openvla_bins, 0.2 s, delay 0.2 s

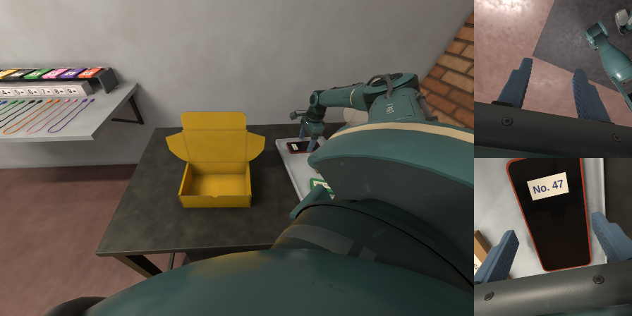R 312 -71 798, 0 72 70, -11 -69 71, 85. L -433 167 145, -1 71 70, 100 3 -2, 46. Base. Head -43 45. Camera 550, 0 -71 -70

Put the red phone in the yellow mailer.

128 131 131 128 128 128 197 128 128 128 128 128 128 108 128 128 128 128 128
